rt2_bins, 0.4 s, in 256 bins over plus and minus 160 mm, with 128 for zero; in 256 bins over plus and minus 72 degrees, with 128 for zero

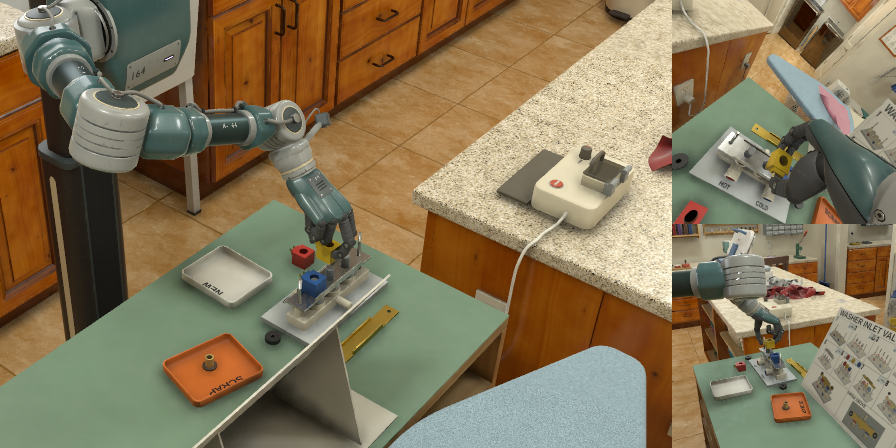R 528 -12 979, -1 0 -100, 100 -1 -1, 36, tips 15 21 124, 24 72 125, 6 72 125, -10 41 57, -22 41 51. Base. Camera 1312 -1154 2045, -45 67 -59, 81 59 5

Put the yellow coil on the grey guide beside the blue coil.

0 131 128 121 128 128 128 197 128 128 128 128 128 128 128 128 128 128 128 128 128 128 128 128 128 128
